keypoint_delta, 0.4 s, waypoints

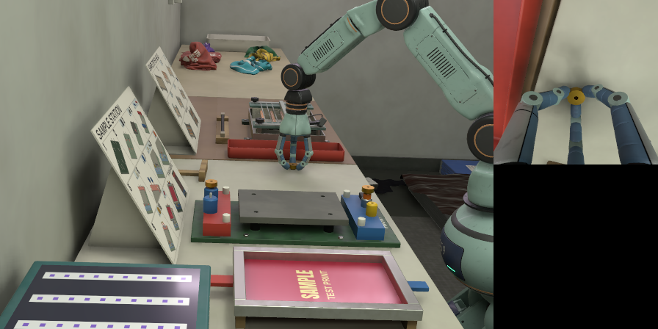R 156 544 1757, 1 100 -1, -5 -1 -100, 23, tips 0 -19 147, 17 10 147, -16 10 146. Base. Camera 561, 1 30 95, 100 -5 0

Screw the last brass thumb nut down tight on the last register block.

R499494497498500484501500516t500510496i487492493m511493494 B500500500
